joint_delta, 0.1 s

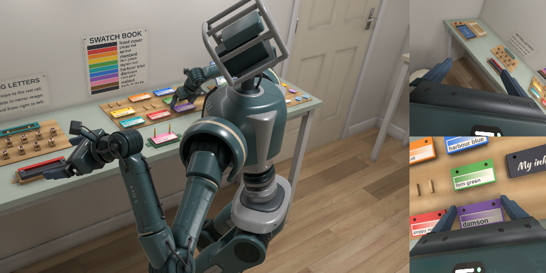R joints 92 86 -110 120 -131 66 79, 424 -447 30, 42 -29 -86, -55 -83 1, 99. L joints -14 62 65 136 77 -86 -149, 367 429 314, 88 0 -48, 9 -98 17, 110. Torso joints 375. Base. Camera -222 1080 934, 27 -79 -54, -93 -37 7

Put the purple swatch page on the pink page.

R525513534516539542469487 B500500500
